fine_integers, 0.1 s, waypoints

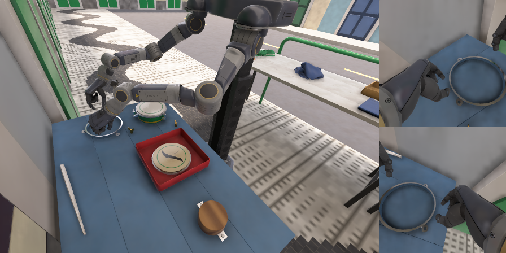R 673 -112 65, -1 26 -96, 100 5 0, 15, tips 15 26 124, 15 70 125, 6 43 72, -10 40 64, -21 39 58. L 674 79 65, -2 -27 -96, -100 6 0, 15, tips 15 -25 124, 15 -68 126, 6 -43 74, -10 -40 66, -21 -40 59. Base. Camera 639 747 577, -40 -66 -64, -88 47 7
67308,-11197,6471,-20254,-21251,-2730,1526,1473,2647,12414,1519,7012,12483,632,4335,7220,-964,3995,6437,-2137,3902,5810,67419,7859,6479,20089,-21277,2816,1531,1499,-2545,12444,1529,-6825,12584,649,-4328,7401,-951,-4010,6570,-2132,-3957,5914,0,0,0

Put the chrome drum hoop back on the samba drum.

67327,-11067,2973,-20254,-21250,-2724,1537,1580,2711,12425,1514,6986,12479,616,4343,7309,-981,4005,6565,-2063,3886,5845,67456,7951,2965,20090,-21273,2813,1514,1498,-2538,12444,1522,-6796,12583,644,-4337,7421,-951,-4010,6578,-2118,-3958,5921,13,60,2
